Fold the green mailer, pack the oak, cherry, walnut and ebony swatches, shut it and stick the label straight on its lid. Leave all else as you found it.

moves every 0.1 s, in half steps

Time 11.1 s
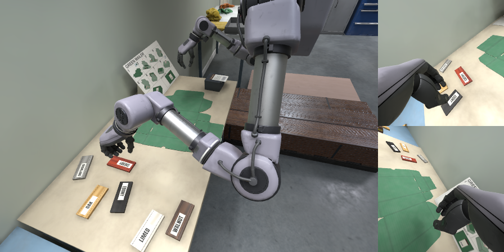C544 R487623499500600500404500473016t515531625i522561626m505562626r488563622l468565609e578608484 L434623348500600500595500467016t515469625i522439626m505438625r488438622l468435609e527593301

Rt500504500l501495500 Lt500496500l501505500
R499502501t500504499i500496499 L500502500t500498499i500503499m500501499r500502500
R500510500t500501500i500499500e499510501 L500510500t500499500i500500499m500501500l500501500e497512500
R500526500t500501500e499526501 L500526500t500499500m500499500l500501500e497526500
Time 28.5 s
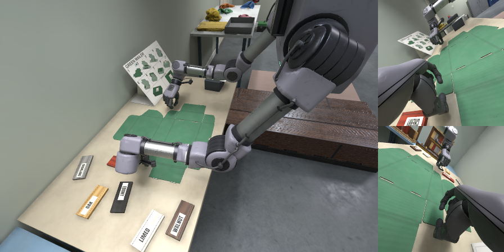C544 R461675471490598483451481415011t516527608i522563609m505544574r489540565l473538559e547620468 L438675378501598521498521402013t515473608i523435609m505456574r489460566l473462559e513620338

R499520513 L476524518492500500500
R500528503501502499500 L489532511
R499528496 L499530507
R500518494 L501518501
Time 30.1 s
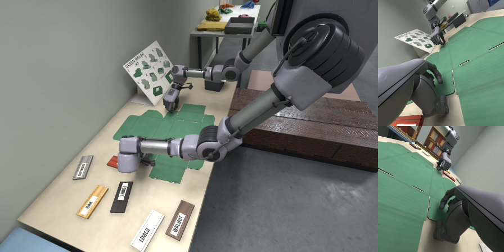C544 R460681469487597478451475417014t515525610i523565609m505544574r489540566l473538560e546619468 L436682384500597525498525403015t515475609i523435609m505456574r489460566l473462560e508616342

R499470493t501504498 L501468507
R496464487496498501500 L504466513504502499500t501495498
R496466484t501505498 L506466514t501494498
R497476494t501506498 L503476506503502500500t502493498
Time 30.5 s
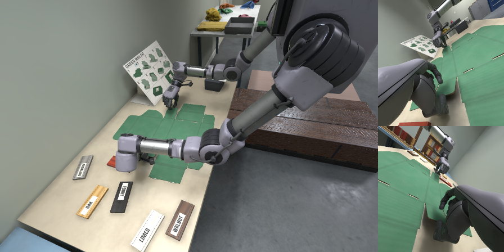C544 R460675467485595474452470417014t515525608i523565609m505544574r489540566l473538560e547620469 L437675386501596529497529404015t514475609i523435609m505456574r489460566l473462560e510618341

R501492507t501506499 L499492493t502493498
R506512517500500500500 L494512483
R507528521t500499501 L493528479499498499500t500501500
R506536517t500497501 L496536484t499503501
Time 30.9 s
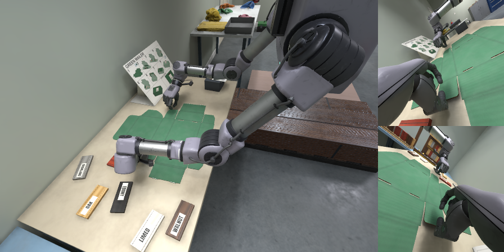C544 R461676470485595474452470417009t516531608i523565609m505544574r489540566l473538560e547619471 L436676383501595530497530405008t516469607i523435609m505456574r489460566l473462560e509617340

R501534510501502499500 L497534492
R501520504 L499520496
R500506500 L499506499
hold
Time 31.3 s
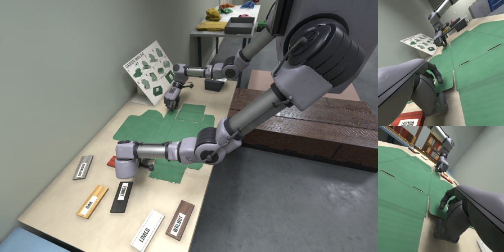C544 R461681471486596475451471418011t516528608i523565609m505544574r489540566l473538560e546618471 L436681382501596530498530405011t515472608i523435609m505456574r489460566l473462560e506615340

hold
L500500500
hold
R499502496 L500502500
R497504492 L501504504500498500500
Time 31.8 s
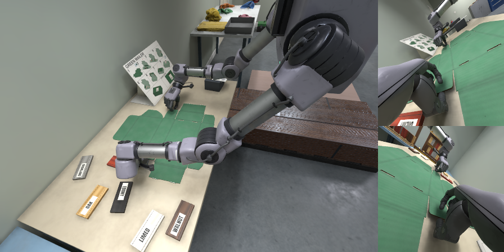C544 R461681471486596475451471418011t516528608i523565609m505544574r489540566l473538560e545618471 L436681382501596529498529404011t515472608i523435609m505456574r489460566l473462560e506615340

R494504489 L501504507
R494504489 L501502510
R497496492 L500500508
R499484493499498501500 L500500506
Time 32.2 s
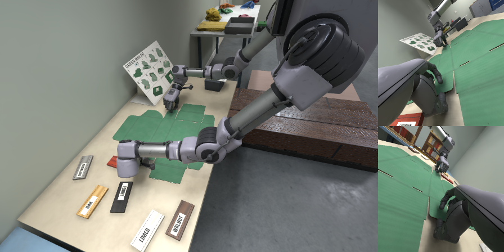C544 R460681469486596475451471418012t516527608i523565609m505544574r489540566l473538560e545618470 L436682383501596529499529404012t515472608i523435609m505456574r489460566l473462560e507616341

R499474490t500501500
R497466489
R496460482499498501500
R493458476 L501500501t501499500
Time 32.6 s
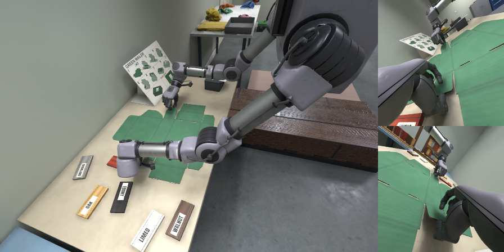C544 R459675466485595474453470417013t515526609i523565609m505544574r489540566l473538560e547620468 L436682384501596529499529404012t515473608i523435609m505456574r489460566l473462560e507616341

R492460469496498501500t500503499
R490464465493498504500
R490470459490496504500t501504499
R489478458490496504500t501503500 Lt501498500
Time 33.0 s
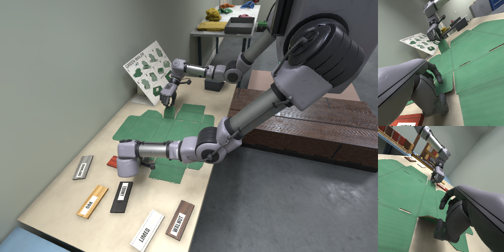C544 R457667459483594470455465418011t515528608i523565609m505544574r489540566l473538560e547621465 L436682384501596529499530404013t515473609i523435609m505456574r489460566l473462560e507616341

R489490458490498504500
R490504462493498504500
R492516466494498503500 Lt501498499
R490522467
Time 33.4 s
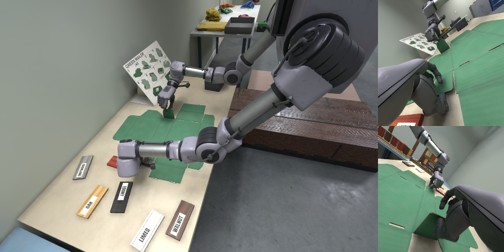C544 R455667451481592465457460419010t516529608i523565609m505544574r489540566l473538560e546621461 L436682384501596530499530404012t516472609i523435609m505456574r489460566l473462560e507616341

R492526466499498501500t500499500 Lt500498499
R490526462
R490528462500496500500
R490530465 Lt500499500
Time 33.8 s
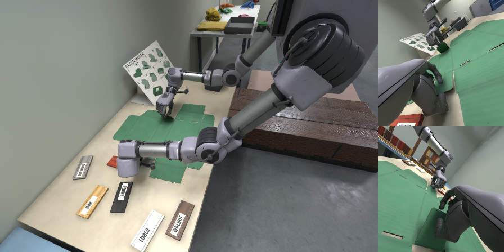C544 R453672443482591463459459418011t516529608i523565609m505544574r489540566l473538560e543620457 L436682384501596529499529404011t516472608i523435609m505456574r489460566l473462560e507616341

R492532469500496500500
R496532476
R496526484
R499520493t500499501
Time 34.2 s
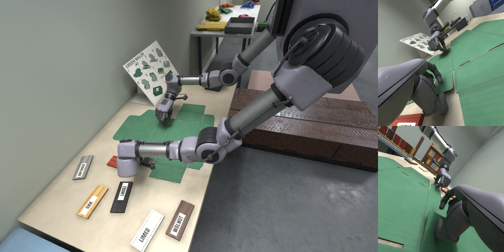C544 R452678438482591463461459418011t516528608i523565609m505544574r489540566l473538560e539618455 L436682384501596529499529404011t516471608i523435609m505456574r489460566l473462560e507616341

R500514497
R501506499500498500500
R501506499 Lt500500501
R501506499500500500500
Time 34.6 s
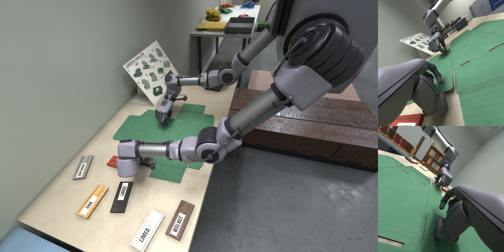C544 R451679438483591463461460417011t516529608i523565609m505544574r489540566l473538560e538617455 L436682384501596530499530404011t516472608i523435609m505456574r489460566l473462560e507616341

hold
Rt498498501
hold
L501496501t500499499
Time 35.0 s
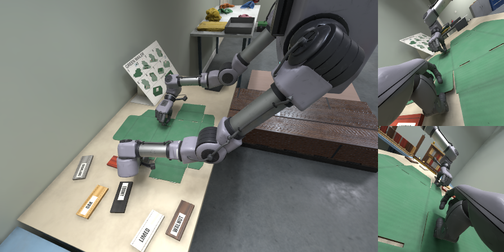C544 R451679438483592464461460417010t516529608i523565609m505544574r489540566l473538560e538617455 L436682384501596530499530404012t515472609i523435609m505456574r489460566l473462560e507616341

L503486503
L504474507
L504466513501502501500
Rt498497501 L506462517503502500500
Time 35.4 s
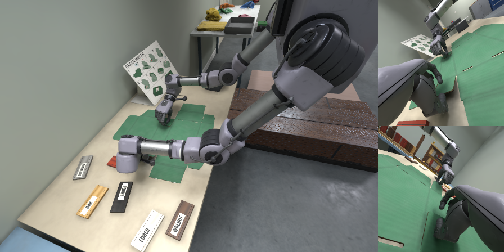C544 R451679438483592464461460417011t516529608i523565609m505544574r489540566l473538560e538617455 L437676385500595530498530405013t515473609i523435609m505456574r489460566l473462560e510618341

L507458524503502500500
L508458531506502500500
L510462535508504500500
L511470540510504499500
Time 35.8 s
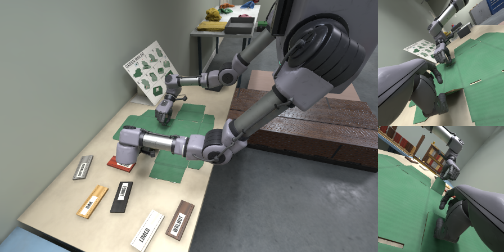C544 R451679437483592464461460417011t516528608i523565609m505544574r489540566l473538560e538617455 L438668392501594534496534406012t515473608i523435609m505456574r489460566l473462560e512620342

L513478544510502499500
Rt497497502 L513490541510502499500t501498500
L513504538510502499500
L510514535507502499500
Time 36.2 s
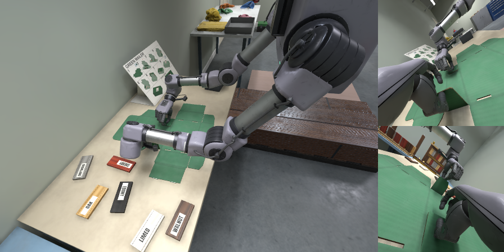C544 R452679438483592464461460417011t516528608i523565609m505544574r489540566l473538560e538617454 L441666401503592540495540409011t516471608i523435609m505456574r489460566l473462560e514620346

L508522534503502500500
L508526534
L510528538500504500500
L511528537
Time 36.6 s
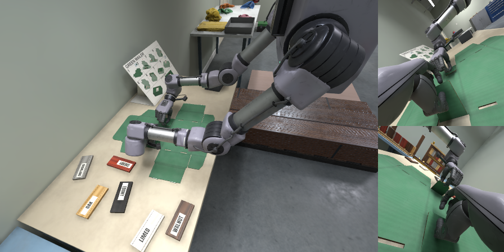C544 R452679438483592464461460417011t515528608i523565609m505544574r489540566l473538560e538617454 L443672408504591541493541409010t516471608i523435609m505456574r489460566l473462560e513619351

L511530537500504500500t500501500
L510532530
Rt498496502 L507530524500502500500t499501500
L506526514
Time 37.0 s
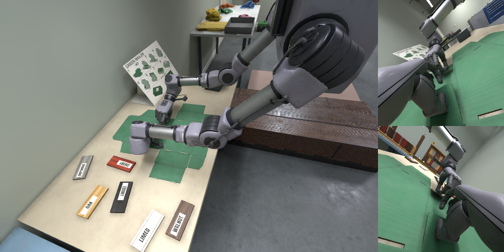C544 R451679438483592464461460417011t515528608i523565609m505544574r489540566l473538560e538617454 L445678414505591541491541409011t516472608i523435609m505456574r489460566l473462560e511617356

Rt499496502 L503520508499502501500
L501514504
hold
Lt500501501
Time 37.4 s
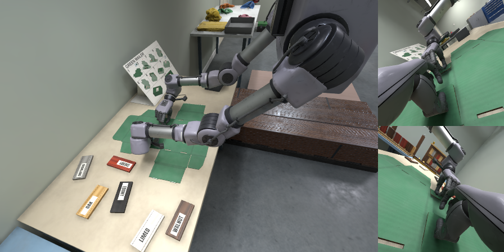C544 R451679437483592464461460417011t515528608i523565609m505544574r489540566l473538560e538617455 L445680415504592540491540409011t516472608i523435609m505456574r489460566l473462560e510615357

Lt499501501
L503504500503500500500
hold
hold
R504486504t499496502 L500484494t499501501
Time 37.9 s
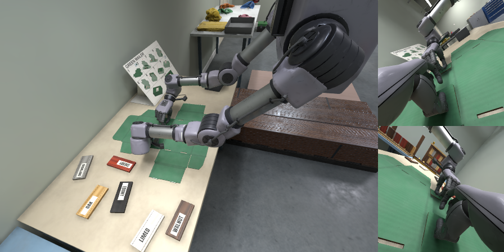C544 R451679437483592464461460417011t515528608i523565609m505544574r489540566l473538560e538617455 L445680415504591540491540409011t516472608i523435609m505456574r489460566l473462560e510615357

R506462511 L499460487
R507436521499504501500 L494436477500498500500
R507426530t500500501 L490426470500496500500
R511424542500506500500t501503498 L489424458501494499500
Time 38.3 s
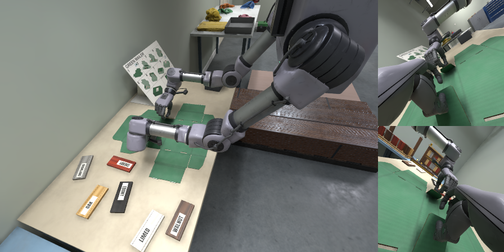C544 R453668441481591464459460418015t514524610i523565609m505544574r489540566l473538560e544621455 L444668411503592540492540409012t515473609i523435609m505456574r489460566l473462560e514619354

R517432548 L490432451501496499500t500499499
R540456545503500500500 L510448445497502503500
R564478538507496501500 L538464442494508506500
R589502527510494499500 L565488435492510506500
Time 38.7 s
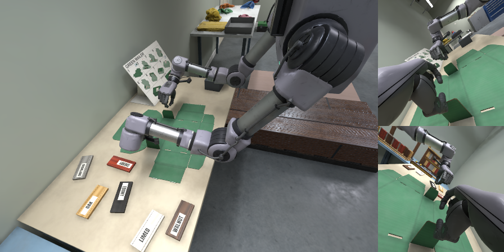C544 R460658451480592467459462417012t515527608i523565609m505544574r489540566l473538560e552625461 L446656400501592539491538408012t515472608i523435609m505456574r489460566l473462560e519624345

R605516523511492497500t500501500 L579508429489508506500
R607526520511494494500 L585526426489506503500
R609530518511496494500 L588536429487504501500
R609536513511496494500 L588542432486502500500
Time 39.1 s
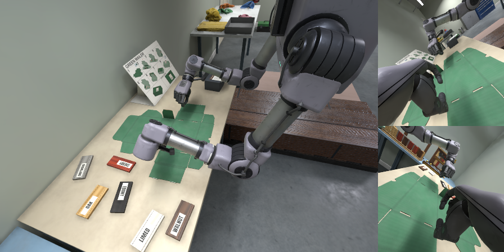C544 R482662455484595474461470413011t515528608i523565609m505544574r489540566l473538560e571632463 L463660384500595531486530406012t515472608i523435609m505456574r489460566l473462560e534631333

R609540510511498494500 L586546434486500500500
R603544510511500494500 L583550436489498500500
R598546507511502494500 L579552441489496500500
R583548504508504494500 L571554452489494500500
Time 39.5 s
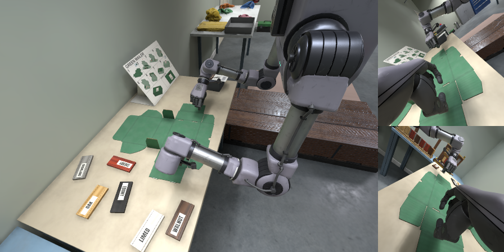C544 R504671458488598482460479411011t515528608i523565609m505544574r489540566l473538560e593634465 L480670371499598522487521403012t515472608i523435609m505456574r489460566l473462560e553633321

R566548501507504496500 L555554465492492500500
R537546500 L533548482
R513538496501502499500 L511540497
R496522496 L497522503
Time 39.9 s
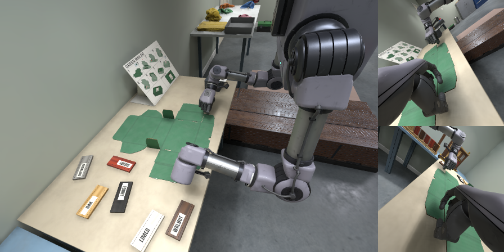C544 R514680457489598486458482411011t515528608i523565609m505544574r489540566l473538560e602633463 L488680366498598518490518402012t515472608i523435609m505456574r489460566l473462560e562633318

L497508503
L501500501499500499500
hold
hold
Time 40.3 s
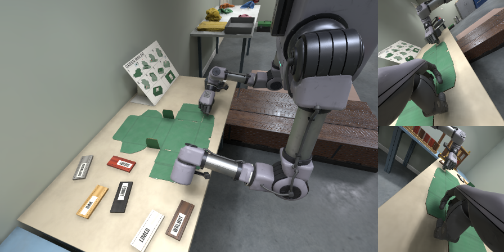C544 R513682457489598486458483411011t515528608i523565609m505544574r489540566l473538560e601634462 L488682366499598518491517402012t515472608i523435609m505456574r489460566l473462560e562634319

hold
hold
R500506497 L501506504
R499512493 L503512508
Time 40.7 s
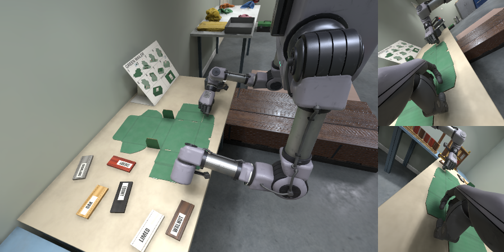C544 R513682457489598486458482411011t515528608i523565609m505544574r489540566l473538560e601634462 L488682367499598518491517402012t515472608i523435609m505456574r489460566l473462560e562634319

R497510489 L504512513
R497504486 L504504513
R496502487 L503500514
R497500489499500501500 L503500511503500500500
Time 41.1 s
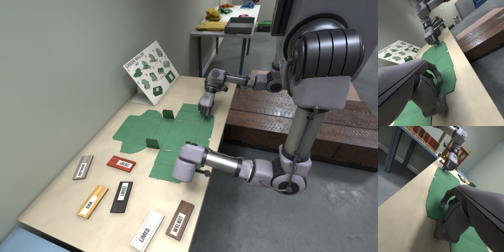C544 R512683454489598486458483411013t515526608i523565609m505544574r489540566l473538560e600634458 L489683369499598518490517402013t515474608i523435609m505456574r489460566l473462560e563634323

R499494496489500506500 L501494504514500500500t501499500
R500486497479498510500 L501484501524500499500
R500476497480498508500t501504499 L501476501520502497500t501496499
R499468493490498504500 L503470506510502499500
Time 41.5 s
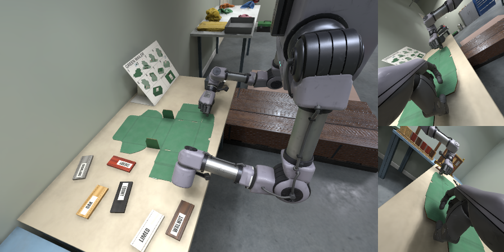C544 R512679454485596475460471413015t514524610i523565609m505544574r489540566l473538560e602633464 L489679370500596529490529405015t515475609i523435609m505456574r489460566l473462560e562633316

R497464489496498501500t502506498 L503466511504502499500t501495498
R497466486 L506466514503502500500t502494498
R499476496499498501500t502508497 L503476506t502493498
R501490507 L499492493
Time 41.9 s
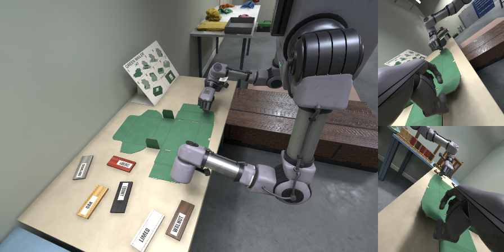C544 R512674453484595474462470413010t516529608i523565609m505544574r489540566l473538560e603633465 L490674371500595530489530405011t516471608i523435609m505456574r489460566l473462560e562633315

R506514517500502500500 L494514483t501494499
R507530521t500499501 L493528479499498499500t500501500
R504536516501502499500t499497501 L497536483t499503501
R501534510t499497501 L499534490500498500500
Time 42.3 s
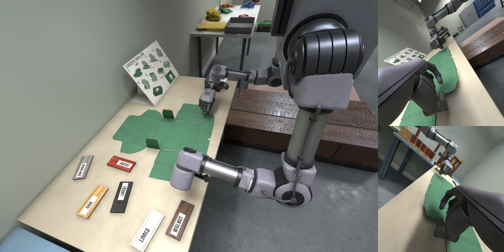C544 R513679456485596475460471413010t516529608i523565609m505544574r489540566l473538560e604632468 L489679368500595530490530405010t516471608i523435609m505456574r489460566l473462560e561632313

R500520503500502500500 L499520496
L500508500
hold
hold
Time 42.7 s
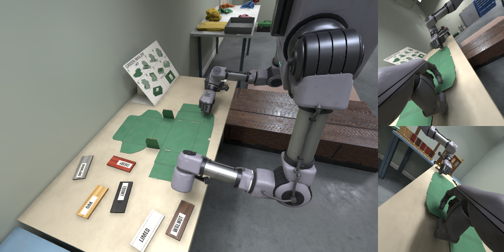C544 R513681456484596475460471413011t515528608i523565609m505544574r489540566l473538560e604632467 L489681367500595530490530405011t516472608i523435609m505456574r489460566l473462560e561632313

R499504496 L500502503
R497506492 L501504507
R497504489 L503504511
R496500490 L501502510
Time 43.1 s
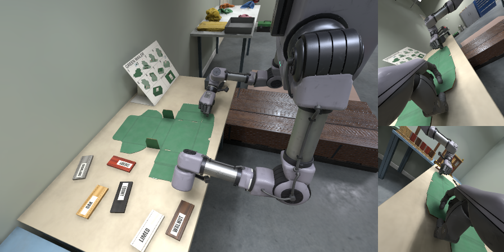C544 R513682455484596475460471413011t515528608i523565609m505544574r489540566l473538560e603633466 L489682369500595530490530405011t515472608i523435609m505456574r489460566l473462560e561633315

R497490492 L500502506
R497480492500498500500 L500500503
R499470490499496501500 L501500501
R496462484t501501500
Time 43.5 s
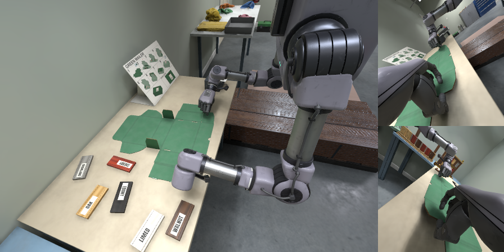C544 R512677453484595475461470413012t515527608i523565609m505544574r489540566l473538560e603633465 L489682369500595530490530405013t515473609i523435609m505456574r489460566l473462560e561633316

R494458477497496500500
R493456470496496501500
R492460466493496501500
R490466462492496503500t501503500 Lt501498499
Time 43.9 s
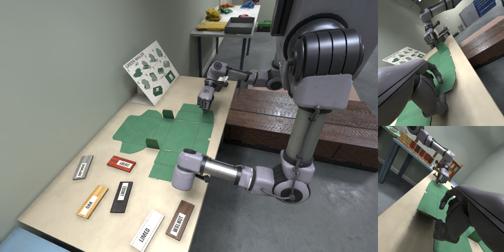C544 R511669447484594471464467413013t515526608i523565609m505544574r489540566l473538560e602634462 L489682369500595530490530405013t515473609i523435609m505456574r489460566l473462560e561633316

R489474458490496504500t501503500
R490484456490496504500t500503500
R490496459492496503500
R490508462493496501500 Lt501498500
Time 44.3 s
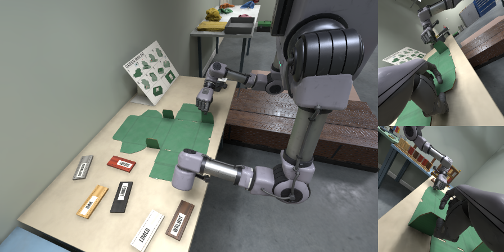C544 R508666438483592465467461414010t516529608i523565609m505544574r489540566l473538560e599635455 L489682369500595530490530405012t516472608i523435609m505456574r489460566l473462560e561633316

R492518466
R492524466499496501500 Lt500498500
R490526465499496501500
R490526462500494500500t500499500
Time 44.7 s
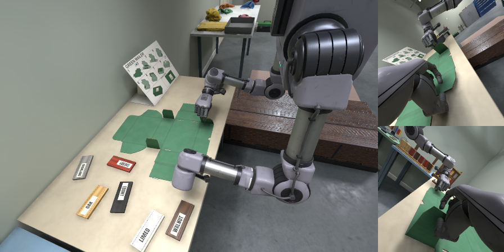C544 R506671431483591463470459414010t516529608i523565609m505544574r489540566l473538560e595636446 L489682369500595530490530405011t516472608i523435609m505456574r489460566l473462560e561633316

R492528463500494500500t500499500
R492532466500496500500
R493534473500496500500
R494530480500496500500
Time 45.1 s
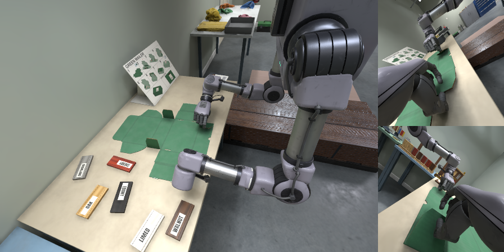C544 R505677424485591462473459413011t516528608i523565609m505544574r489540566l473538560e591635438 L489682369500595530490530405011t516471608i523435609m505456574r489460566l473462560e561633316

R497524489
R499516493500498500500t500499500 Lt499500500
hold
Rt500499501
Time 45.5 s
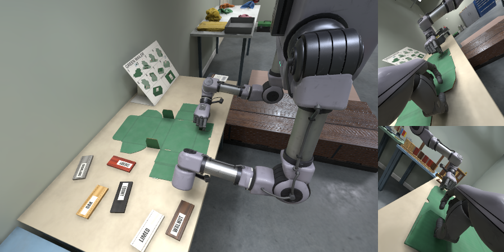C544 R504679423485591462474460412011t516528608i523565609m505544574r489540566l473538560e589635437 L489682370500595530490530405011t515472608i523435609m505456574r489460566l473462560e561633316

R501506499
hold
L500498500
L501490504t501500500
Rt499498501 L503478506
L504468510500502500500
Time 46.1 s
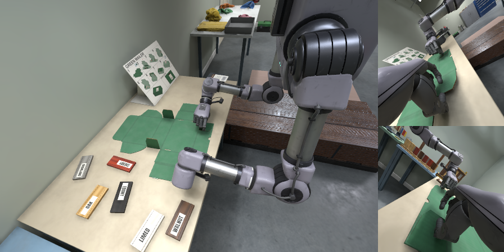C544 R504680423485592463474460412011t516529608i523565609m505544574r489540566l473538560e589635436 L489680370500595530490530405013t515473609i523435609m505456574r489460566l473462560e562633316

L506462514
Rt499498502 L506458523503504500500
L507458527504504499500
L510460533507504499500t501497499
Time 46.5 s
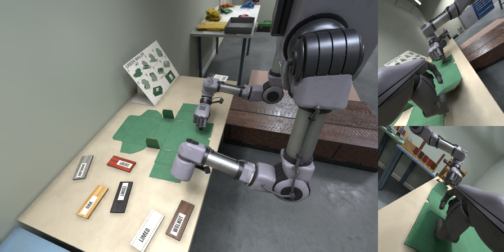C544 R505679423485592463474460412011t516528608i523565609m505544574r489540566l473538560e589635436 L490671374500595531488531406013t515474609i523435609m505456574r489460566l473462560e562633318

Rt499498502 L511466537510504499500
L513474541510504499500t500497500
Rt499497502 L511484542510504499500
L511496540510504499500t500498500
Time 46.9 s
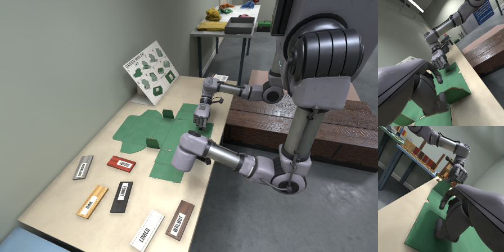C544 R505679423485592463474460412010t516529608i523565609m505544574r489540566l473538560e589635436 L493666383502593537486537408011t516471608i523435609m505456574r489460566l473462560e563635324

L510508535507504499500
L510518533504504499500
L510524533501504499500
Rt499496502 L510528535500504500500t500501500
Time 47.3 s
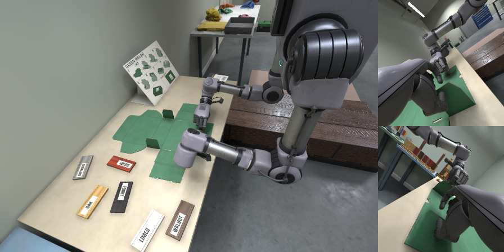C544 R505679423485592463474460412011t516529608i523565609m505544574r489540566l473538560e589635436 L495669390504591541483541410010t516470608i523435609m505456574r489460566l473462560e564636333

L511528540500504500500
L513530538500506500500t500501501
L510532533500506500500t500501501
L508532525500506500500t500501501
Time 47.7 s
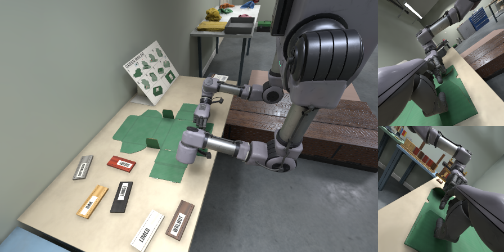C544 R505679423485592463474460412011t516528608i523565609m505544574r489540566l473538560e589635436 L497675398506591541480541411011t516471608i523435609m505456574r489460566l473462560e565636343

L506528520
L504524510499502501500
Rt498496502 L501516504
L501510501500502500500
